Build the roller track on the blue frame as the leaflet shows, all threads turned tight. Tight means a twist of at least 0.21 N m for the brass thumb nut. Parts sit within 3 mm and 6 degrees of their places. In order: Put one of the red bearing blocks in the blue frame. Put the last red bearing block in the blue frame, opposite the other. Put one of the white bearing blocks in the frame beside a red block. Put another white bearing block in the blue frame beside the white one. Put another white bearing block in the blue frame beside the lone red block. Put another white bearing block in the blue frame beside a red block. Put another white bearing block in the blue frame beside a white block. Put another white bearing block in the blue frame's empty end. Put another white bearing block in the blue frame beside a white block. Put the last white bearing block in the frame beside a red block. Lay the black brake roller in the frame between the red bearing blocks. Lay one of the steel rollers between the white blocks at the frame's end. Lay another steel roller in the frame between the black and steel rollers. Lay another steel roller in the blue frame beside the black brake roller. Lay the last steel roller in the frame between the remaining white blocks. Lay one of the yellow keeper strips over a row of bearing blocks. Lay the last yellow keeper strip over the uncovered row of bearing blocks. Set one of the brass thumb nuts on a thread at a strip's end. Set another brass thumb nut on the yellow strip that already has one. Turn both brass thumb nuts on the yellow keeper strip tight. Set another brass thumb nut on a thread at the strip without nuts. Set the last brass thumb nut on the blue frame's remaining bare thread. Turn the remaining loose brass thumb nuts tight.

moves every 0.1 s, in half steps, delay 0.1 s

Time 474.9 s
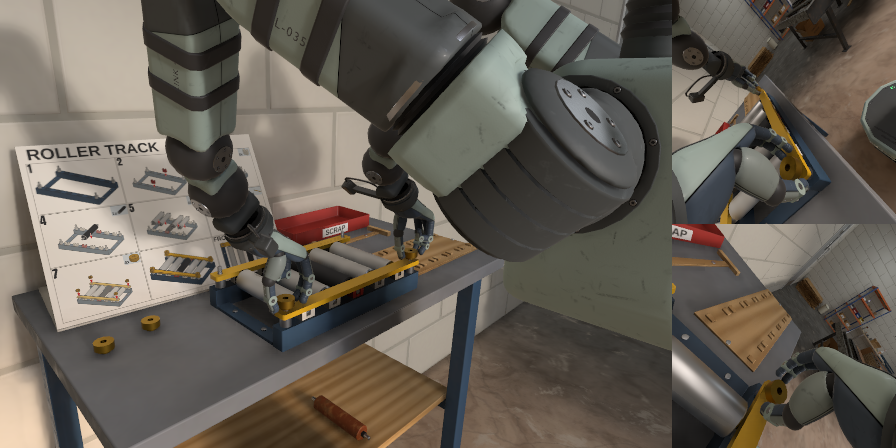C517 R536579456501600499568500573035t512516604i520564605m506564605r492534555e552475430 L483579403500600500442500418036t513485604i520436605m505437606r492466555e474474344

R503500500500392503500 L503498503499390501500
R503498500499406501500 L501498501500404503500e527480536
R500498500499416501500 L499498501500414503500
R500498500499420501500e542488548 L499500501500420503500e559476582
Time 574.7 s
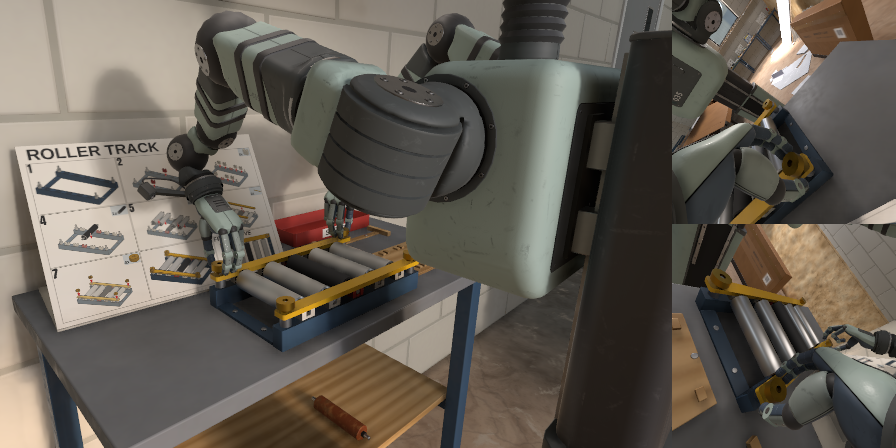C517 R504579488499600500467500405037t513515604i519564605m505564605r492534555e552485483 L452579436500600500423500564036t513485604i520436605m505436605r492466555e467495406

R503500497500386500500 L503498497500486500500
R503498497500384500500 L501498496500486500500e490516499
R503498497501384499500 L501500496500486500500
R501498499501390499500 L501500496500486500500
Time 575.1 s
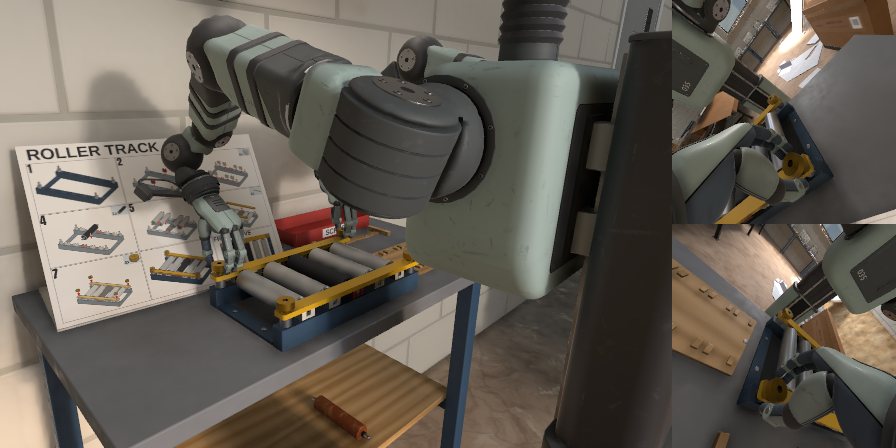C517 R504579488499600500559500419037t513515604i519564605m505564605r492534555e534496474 L451579436500600500416501555036t513485604i520436605m505436605r492466555e464498405

R500498497500428500500
R501498496500472500500 L503498497
hold
hold
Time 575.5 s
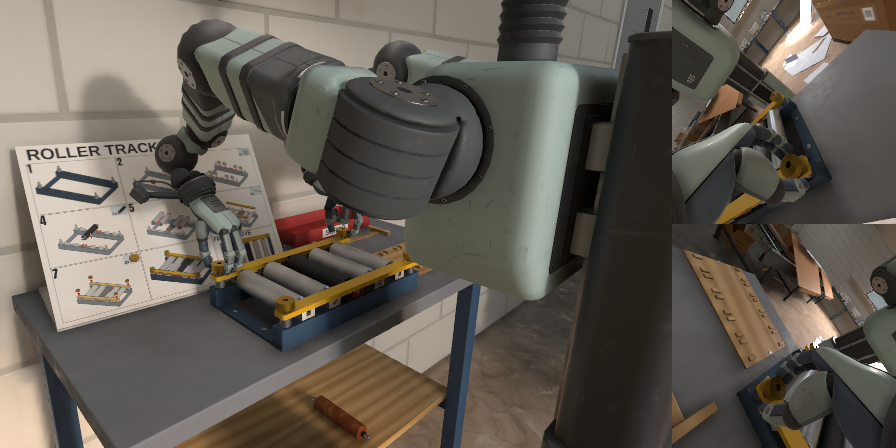C517 R504579487500600500588500452037t513515604i519564605m505564605r492534555e528497467 L451579435500600500414501551036t513485604i520436605m505436605r492466555e463498404

hold
R503500497
hold
hold
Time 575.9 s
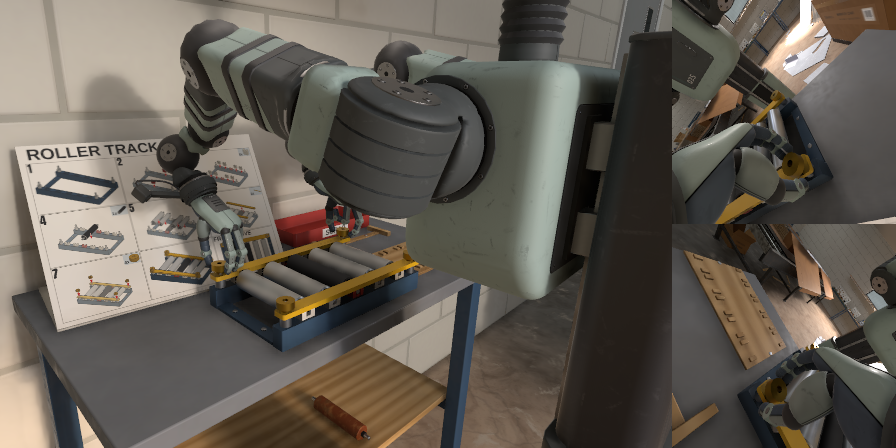C517 R504579488500600500587500451037t513515604i519564605m505564605r492534555e528497467 L451579436500600499414501551036t513485604i520436605m505436605r492466555e464498404

Le494494494
hold
Rt500502500i501497500m500498500 Lt500498500i500502500m500502500e494490492
R503498497500502500500t500506500i501494500m500494500 Lt500494500i500506500m500506500
